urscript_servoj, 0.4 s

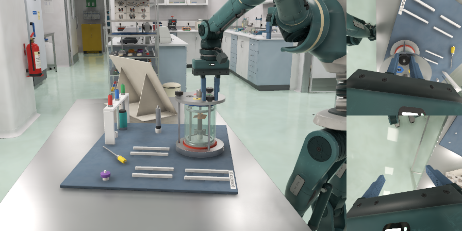R joints 117 30 -96 103 -65 92 -108, 407 -88 378, 0 0 -100, 0 100 0, 110. L joints 54 133 -77 137 -83 63 159, 162 463 217, 0 -1 -100, 44 90 -1, 27. Torso joints 467. Base. Camera -744 1142 474, 83 -49 -27, -51 -86 0
servoj([2.0481, 0.5273, -1.6838, 1.8022, -1.1417, 1.6056, -1.8816]) # right
rq_move(0) # right
servoj([0.9339, 2.3167, -1.3432, 2.3891, -1.4545, 1.0952, 2.7732]) # left
rq_move(191) # left
set_torso([0.467])
set_base([0.000, 0.000, 0.0000])

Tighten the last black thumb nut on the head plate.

servoj([0.9346, 2.3162, -1.3434, 2.3889, -1.4547, 1.0962, 2.7282]) # left
rq_move(255) # left
set_base([0.000, 0.000, 0.0001])
